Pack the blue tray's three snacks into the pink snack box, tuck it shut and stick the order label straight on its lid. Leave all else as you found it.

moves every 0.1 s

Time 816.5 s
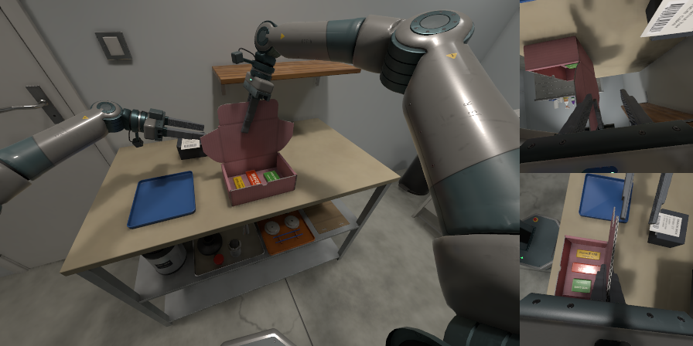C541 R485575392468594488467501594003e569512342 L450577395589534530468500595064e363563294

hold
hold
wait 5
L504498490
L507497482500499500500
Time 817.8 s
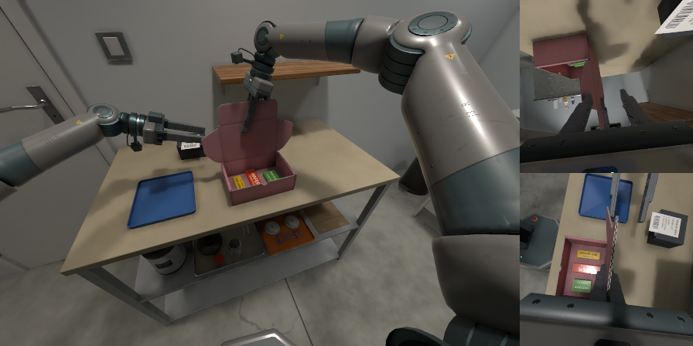C541 R485575392468594488466500594003e569512342 L453577388589534532467500594063e358563289

L523499482
L526499486
L527499492
L527499497
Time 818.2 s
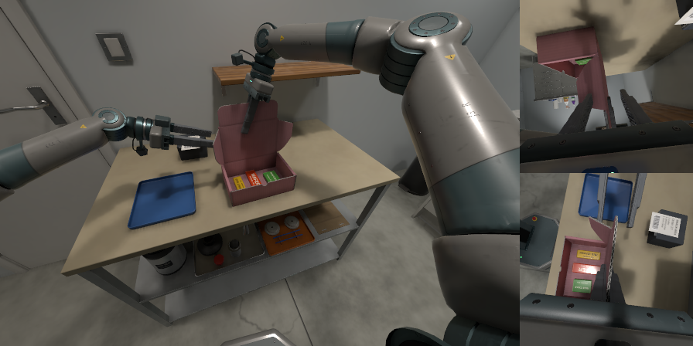C540 R485576392468594488466500594003e569513342 L460578384589534532467500594063e358562289

L528499503
L531499506
L533499509
L533498510
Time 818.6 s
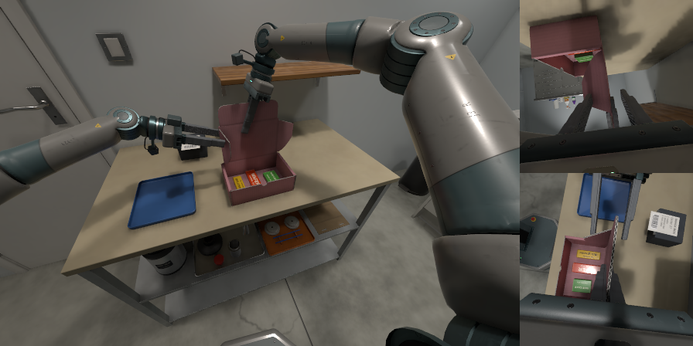C540 R485576393468594489468500595003e569512342 L468578386589534531468500595064e362561294

L528499509
L522499506
L513499504
hold
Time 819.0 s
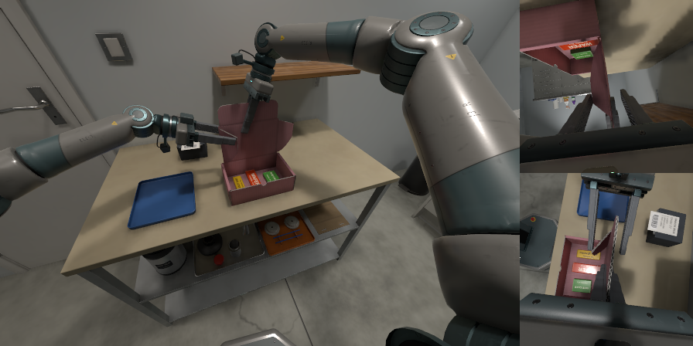C541 R485576393468594489468500595003e569512342 L476578388589534530468500595064e367561298

hold
hold
L501499499500500500460
L501499499500500500460
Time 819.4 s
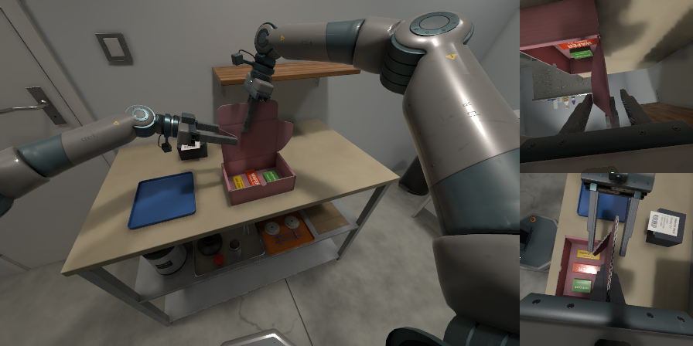C541 R485576393468594489468500595003e569512342 L477578388589534530468500595051e367561299

L501499500500500500460
L500500500500499500477
hold
hold
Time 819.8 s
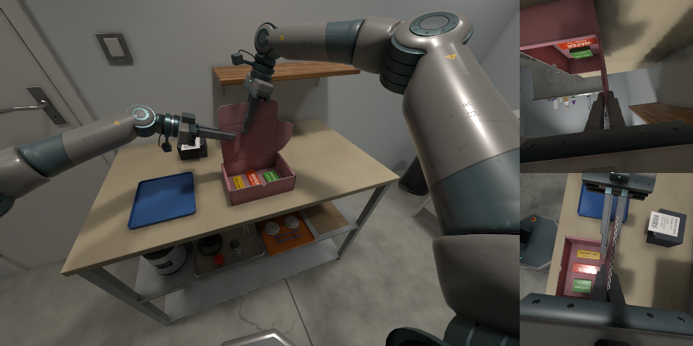C541 R485576393468594489467500595003e569512342 L477578389589534531468500595009e367561299

hold
hold
R500500500500501500540
R500500500500501500540
R500500499500500500540
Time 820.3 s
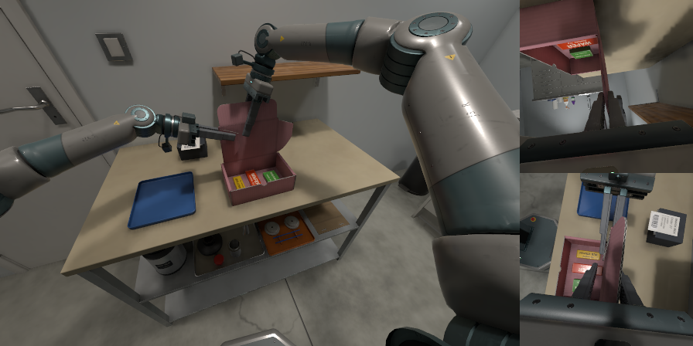C541 R485576393468594489468500595043e569513342 L477578389589534531467500595009e367560299

R501498499500500500520
hold
hold
R506499501
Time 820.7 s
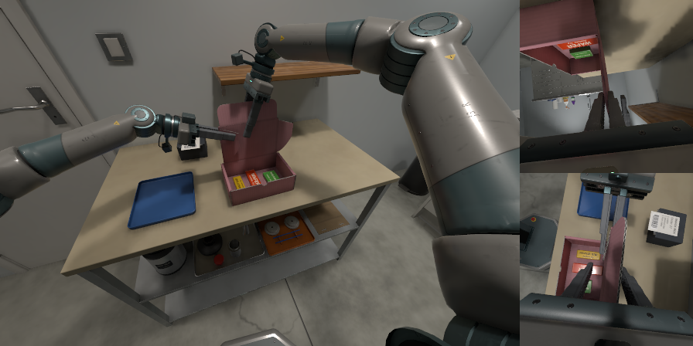C541 R485576393468594489468500595061e569513342 L477578389589534531467500595009e367560299

R515499504500500501500
R528498509499500503500
R542498513499500504500
R553498517498500505500
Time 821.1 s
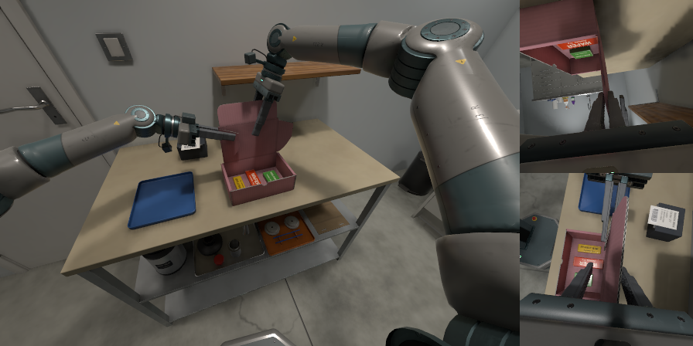C541 R494576396465593488468500595061e575514342 L477578389589534531467499595009e367560298

R558498518498499506500
R559500517498499507500e533519498
R557503516497499509500e532521497
R554507514496500511480
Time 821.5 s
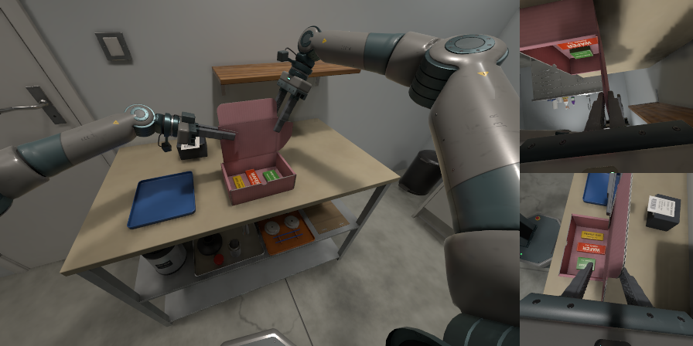C541 R510575401459590486467500594061e587519341 L477577388589534531467499594009e367560298

R551509512496500512500
R545510510496500512500
R536508507497500510500
R525505501498500507500
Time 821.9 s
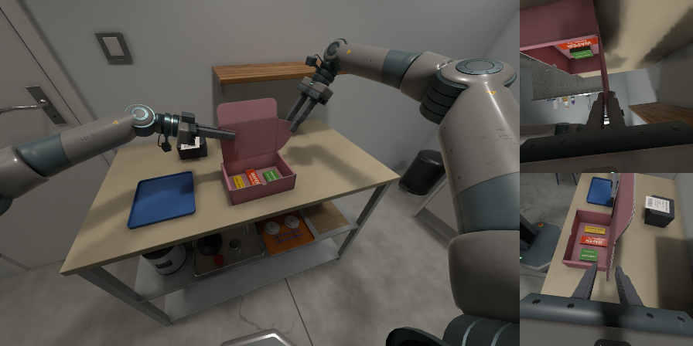C541 R527579405446582482467500594041e597528340 L477577388589534531467500594009e367560298

R517502492
R510501483
R508499477
R503499474
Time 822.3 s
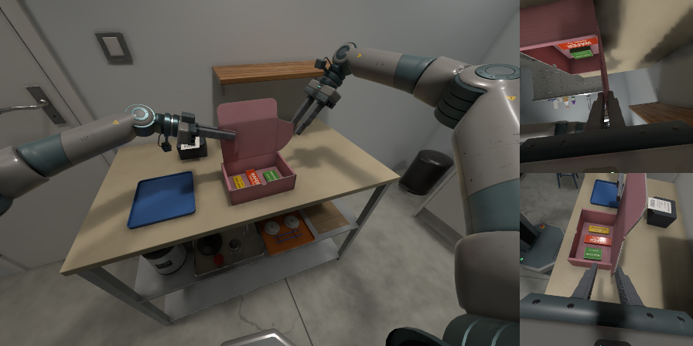C541 R530579401445581481467499594041e604529337 L477577388589534530468500595009e367560298

R499499472
R492499472e514496491
R486499474e508495494
R480499478e501495498
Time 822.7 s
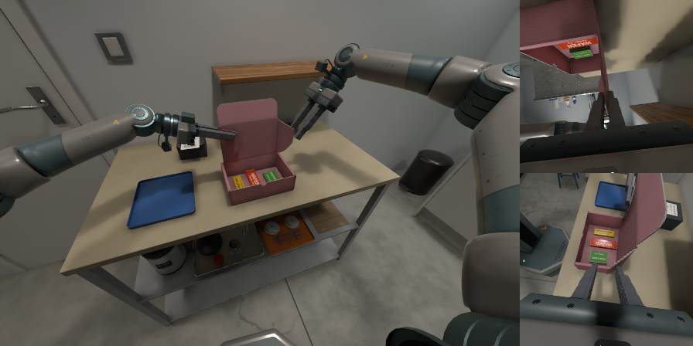C541 R529579394445581482468499595041e610528333 L477577388589534530469500595009e367561299

R477499483499499500500
R479499488
R486499493
hold
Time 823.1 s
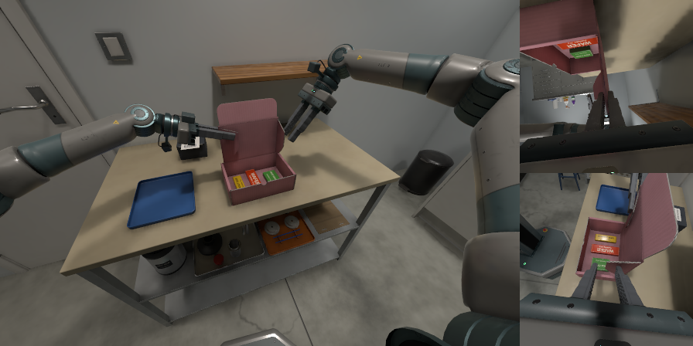C541 R523579390445581481467500594041e610527333 L477577389589533531468500595009e367560299

hold
hold
hold
R501502493 L502500493506500503500
R504505488 L504501487513500506500
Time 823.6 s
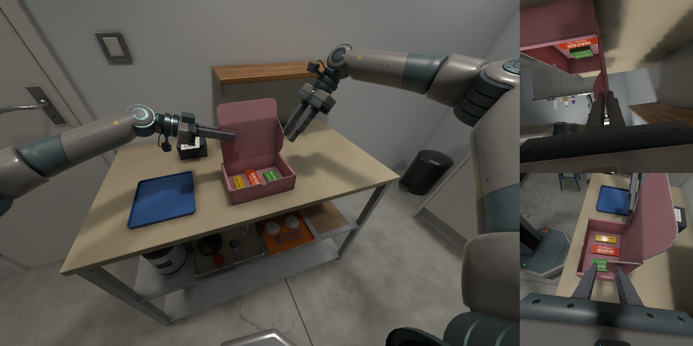C541 R522579389445581481467500594041e610527333 L477577388589533531467499595009e367560298

R507509480 L507504479522500509500e486489487
R509513476 L509507473528500511500e483486485
R509518475 L510511470532500512500
R508520476 L511514470533500513500
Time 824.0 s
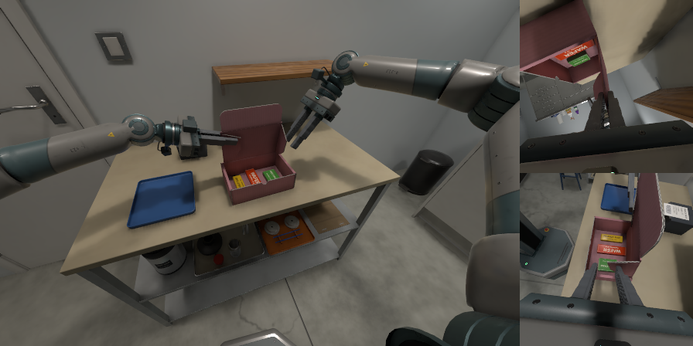C540 R525583383445581481467500594041e616528330 L479578382585532541468469590009e361556294

R506520480 L510515473530501511500
R504518485 L509514477524501509500e509435500
R503515489 L507513481520501508500e521424506
R503513490 L505512484517501508500e526429508
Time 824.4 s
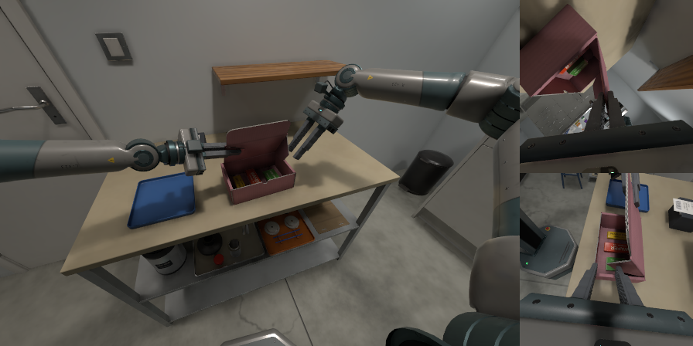C540 R527590377445581481467500594041e621531327 L482583374582526550473440575009e362538292

R506503493 L504514483520500509500e528451511
R509488498500499500540 L504518482524500510500e522475512
R511471509504500496540e495482498 L503516485521500509500e515492511
R510457520509501490540 L501511491e507501507
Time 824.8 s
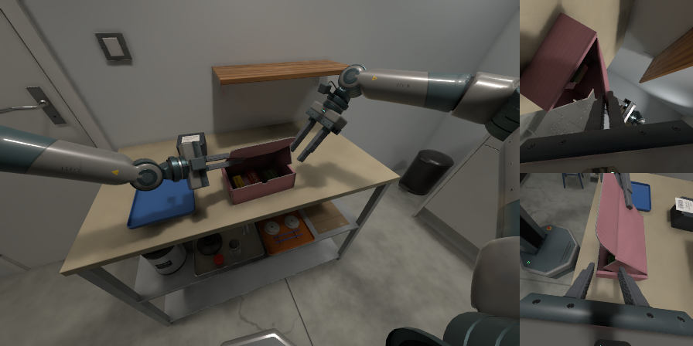C540 R529588377445582481467500594069e622530325 L484588369580521556479421558009e369525295

R499452527513503484531 L499505495505500503500e502503503
R484451528516503481500 Le500502501
R465457520517504479500
R451465508518504478500
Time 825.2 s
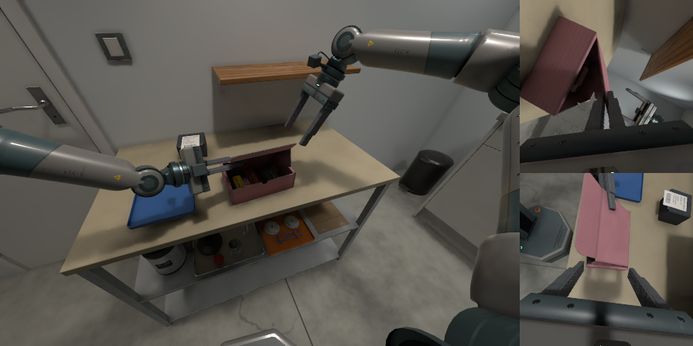C540 R526573386461592496468491594100e612515327 L484589368580520557481418554009e370526296

R442475493518504477500 L499500499
R438484481518504477500e427443500
R439493472516503481500
R441499467512501486500
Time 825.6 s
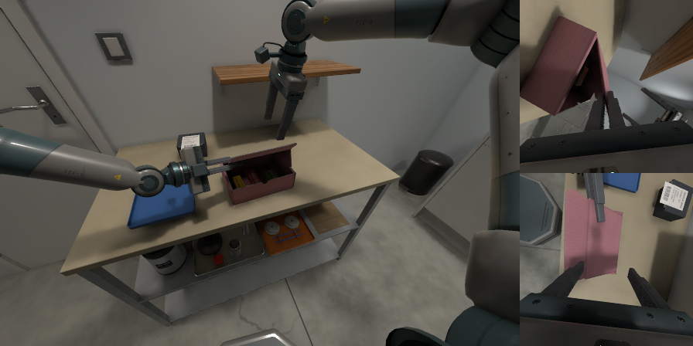C540 R507567382486598516469481593100e590497328 L484589368580520557481418554009e370526296

R452503470507500492500
R464505476
R480510479
R494517478e496499500
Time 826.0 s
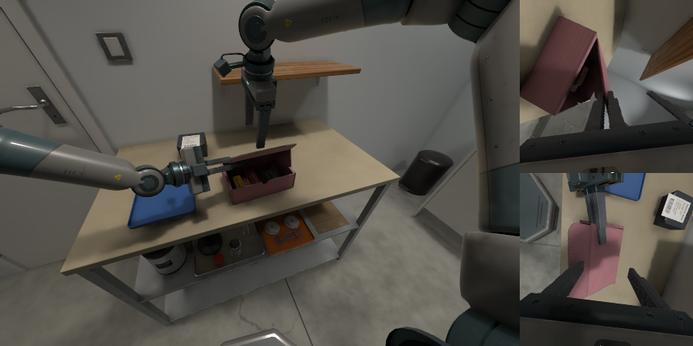C540 R494569373493597522468477592100e577491327 L484589369580520557481418554009e371526296

R503524478e504502501
R506529481e505505503
R504532487e502509507
R502533494e498513510 L500498500500499500500
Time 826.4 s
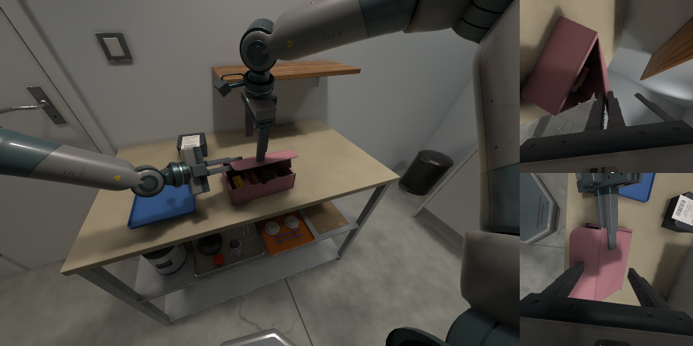C540 R495576368493597522467477592100e579491328 L484589368580520557482418554009e370526296

R499531502e494515512
R497529508e492516513
R496525514
R495522518
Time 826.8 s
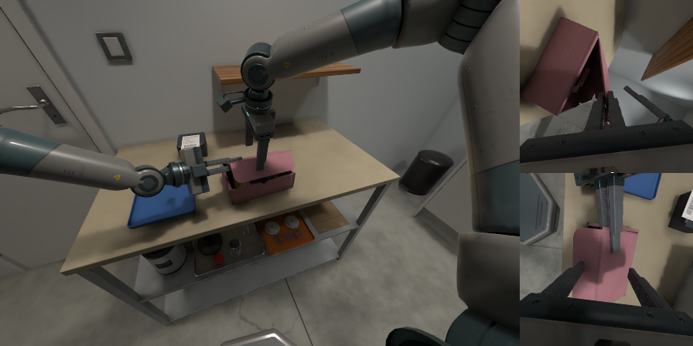C540 R494586369493597521467478592100e577495331 L484590368579521557483418554009e371525296

R495516516
hold
hold
L502498497
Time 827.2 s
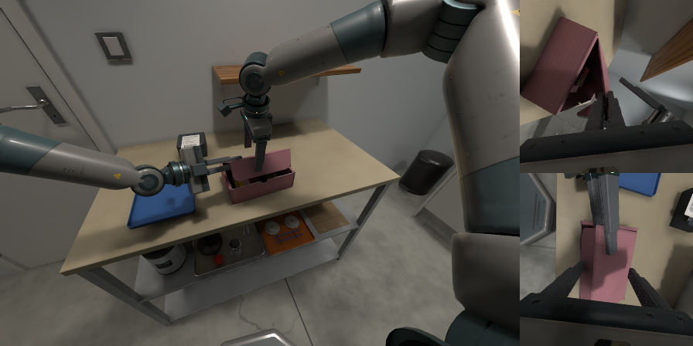C541 R493590373493598520467479592101e575498333 L484589369579521558482418554009e371524296

hold
hold
R499501503501498500500
R497502505501496500500
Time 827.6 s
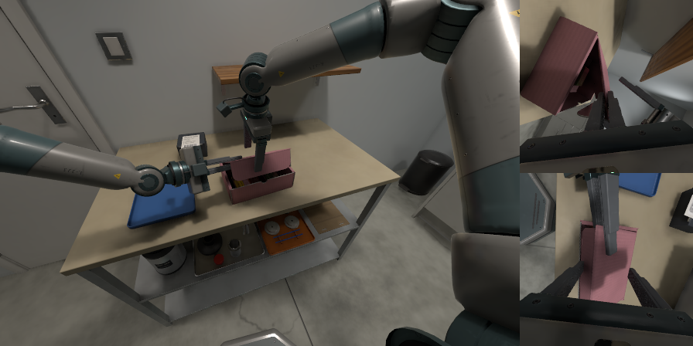C540 R493590373493598520466478592101e575498333 L484589369579521558482418554009e371524296

R497505506501496500500 L502500497502501500500e497509501
R497507507 L502502496503501501500e496512501
R498508505 L503504495505501502500e495515502
R499508503 L503505494506501502500e495516502
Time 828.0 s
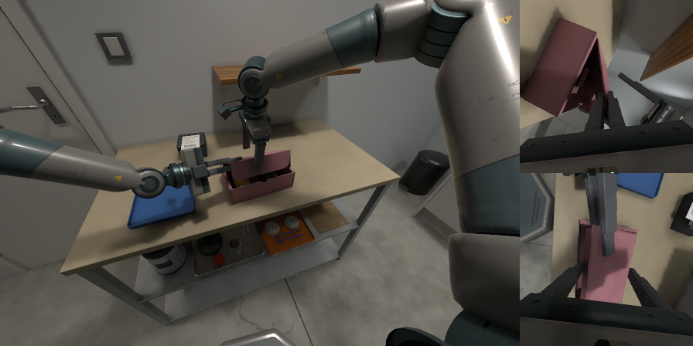C540 R492592375493598520464479591101e574500335 L484590369579520559483416551009e371526296

hold
L503502495503501501500
hold
L502500496
hold
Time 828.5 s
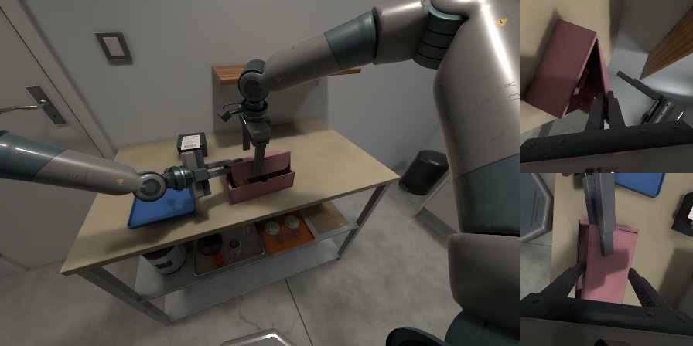C540 R492593375493598520463479591101e574501335 L484591368578519559484414548009e370528296

hold
R501502500 L503502495503501501500
R501505499 L503505494505501502500e499512503
R502507498 L504508493508501503500e498517504
R502508497 L503510493510501504500e497521504
